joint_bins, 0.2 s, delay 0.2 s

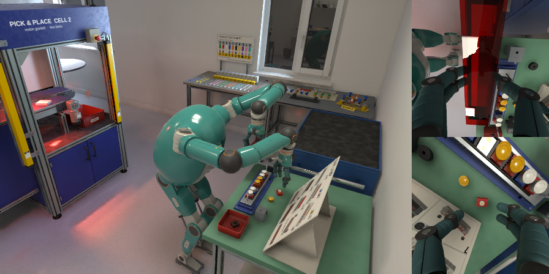R joints 117 51 -68 89 -82 99 115, 539 -91 92, 0 0 -100, -64 77 0, 59, tips 0 -39 145, 12 37 146, -12 37 146. L joints 140 57 -81 124 -62 84 97, 344 49 134, 1 0 -100, 100 1 1, 40, tips 0 29 145, 12 -29 147, -12 -29 146. Torso joints 383. Base. Camera 773 -1204 874, -45 77 -46, 86 51 1

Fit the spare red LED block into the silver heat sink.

126 127 127 128 126 126 130 119 128 128 128 128 128 128 128 128 128 128 128 128 128 128 128 128 51 128 128 128 128 128 128 128 128 128 128 128 128 128
